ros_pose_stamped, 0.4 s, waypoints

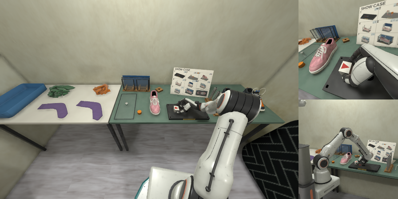R 695 8 51, -10 70 -71, 99 16 1, 28, tips 20 33 176, 21 101 178, 9 64 89, -15 61 79, -31 59 72. Base. Camera 24 169 763, 72 12 -68, 16 -99 0
pose: {position: {x: 0.6948, y: 0.0080, z: 0.0514}, orientation: {x: -0.597, y: -0.705, z: -0.253, w: 0.288}}
gripper: {position: 0.0281}
thumb: {thumb_x: 0.0201, thumb_y: 0.0328, thumb_z: 0.1761}
index: {index_x: 0.0209, index_y: 0.1005, index_z: 0.1779}
middle: {middle_x: 0.0089, middle_y: 0.0638, middle_z: 0.0891}
ring: {ring_x: -0.0148, ring_y: 0.0611, ring_z: 0.0794}
little: {little_x: -0.0312, little_y: 0.0594, little_z: 0.0722}
base: {forward: 0.0000, left: 0.0000, turn_left: 0.000}

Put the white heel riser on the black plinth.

pose: {position: {x: 0.6955, y: 0.0078, z: 0.0462}, orientation: {x: -0.597, y: -0.705, z: -0.253, w: 0.288}}
gripper: {position: 0.0128}
thumb: {thumb_x: 0.0213, thumb_y: 0.0477, thumb_z: 0.1732}
index: {index_x: 0.0227, index_y: 0.0860, index_z: 0.1751}
middle: {middle_x: 0.0089, middle_y: 0.0639, middle_z: 0.0891}
ring: {ring_x: -0.0151, ring_y: 0.0616, ring_z: 0.0789}
little: {little_x: -0.0302, little_y: 0.0586, little_z: 0.0723}
